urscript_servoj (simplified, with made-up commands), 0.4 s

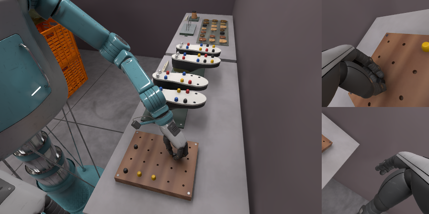R joints 29 34 -29 137 24 -107 46, 407 -197 240, 0 0 -100, 100 0 0, 96, tips 15 -12 123, 21 106 124, 4 106 125. L joints 41 25 -59 75 27 -47 30, 540 138 15, 0 0 -100, -95 32 0, 9, tips 15 -33 125, 24 -57 126, 6 -57 126. Torso joints 401. Base. Camera 627 -218 586, -26 68 -68, 94 34 -1
right: servoj([0.5090, 0.5990, -0.5021, 2.3894, 0.4184, -1.8651, 0.7953])
right: rq_move(0)
right: set_thumb([0.015, -0.012, 0.123])
right: set_index([0.021, 0.106, 0.124])
right: set_middle([0.004, 0.106, 0.125])
left: servoj([0.7141, 0.4408, -1.0254, 1.3130, 0.4746, -0.8198, 0.5188])
left: rq_move(230)
left: set_thumb([0.015, -0.033, 0.125])
left: set_index([0.024, -0.057, 0.126])
left: set_middle([0.006, -0.057, 0.126])
set_torso([0.401])
set_base([0.000, 0.000, 0.0000])

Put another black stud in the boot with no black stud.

left: servoj([0.7138, 0.4464, -1.0239, 1.3244, 0.4763, -0.8268, 0.5203])
left: rq_move(255)
left: set_thumb([0.016, -0.039, 0.124])
left: set_index([0.023, -0.056, 0.126])
left: set_middle([0.006, -0.053, 0.125])
set_base([0.000, 0.000, -0.0002])
